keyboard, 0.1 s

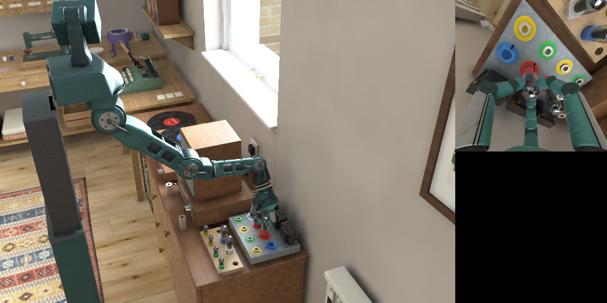R 120 1185 1413, 0 100 9, -50 -8 86, 23, tips 0 -21 151, 17 10 151, -17 10 151. Base. Camera 1295, -1 52 85, 100 2 0

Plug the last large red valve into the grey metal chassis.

> a1 r1 x15
